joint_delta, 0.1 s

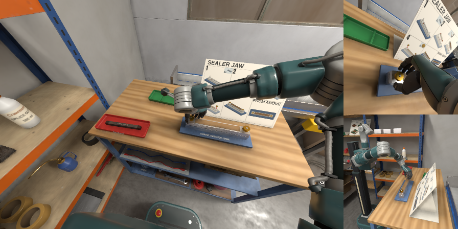R joints 113 17 -119 113 70 -81 124, 506 -1 82, 0 0 -100, 89 -45 0, 40, tips 15 19 124, 21 75 125, 4 74 125, -13 74 121, -27 76 109. Torso joints 599. Base. Camera 131 15 518, 65 14 -75, 21 -98 0

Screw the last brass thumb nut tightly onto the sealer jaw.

R512590476560394674269499t500499500i500499500m500500500l500500500 B500500500
